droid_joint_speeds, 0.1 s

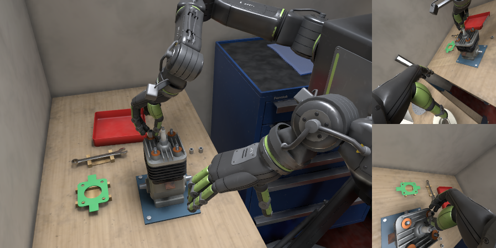R joints 107 43 -108 110 69 -95 118, 494 -232 206, -2 5 -100, 61 -79 -5, 16, tips 15 31 124, 24 63 126, 7 62 125, -10 40 66, -22 39 60. L joints 101 50 -87 118 83 -65 33, 453 112 276, 0 0 -100, -78 62 0, 96, tips 15 12 123, 21 -106 124, 4 -106 125, -13 -107 122, -28 -104 102. Torso joints 431. Base. Camera 667 438 706, -31 -76 -57, -93 38 0

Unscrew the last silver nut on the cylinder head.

[0.33, -0.73, -0.62, -0.87, 1.17, -0.36, 1.71, 0.83, 0.000, 0.000, 0.000, 0.000, 0.000, 0.000, 0.000, 0.000, 0.000, 0.000, 0.000, 0.000, 0.000, 0.000, 0.000, 0.01, 0.00, 0.00, 0.00, 0.01, 0.00, 0.00, 0.00, 0.000, 0.000, 0.000, 0.000, 0.000, 0.000, 0.000, 0.000, 0.000, 0.000, 0.000, 0.000, 0.000, 0.000, 0.000, -0.003, 0.000, 0.000, 0.00]
